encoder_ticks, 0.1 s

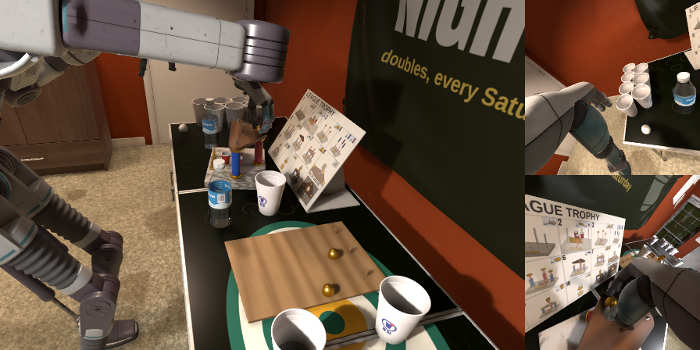R joints 104 -1 -101 87 64 -113 153, 638 170 182, 1 -1 -100, 43 -90 2, 22, tips 23 37 153, 34 79 155, 9 80 155. L joints -15 31 62 143 48 -90 22, 314 581 284, 2 2 -100, -87 -50 -3, 119, tips 21 14 152, 30 -130 154, 6 -130 154. Torso joints 476. Base. Camera 333 -846 624, 26 81 -52, 96 -28 5
3227,2032,902,3035,2772,761,3787,22,23,37,153,34,79,155,9,80,155,1879,2403,2751,3675,2590,1024,2294,119,21,14,152,30,-130,154,6,-130,154,476,0,0,2048

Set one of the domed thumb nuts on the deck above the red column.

3277,2082,843,3151,2678,893,3584,29,23,31,153,34,84,155,9,86,155,1880,2403,2752,3676,2591,1023,2295,119,21,14,152,30,-130,154,6,-130,154,475,0,0,2048
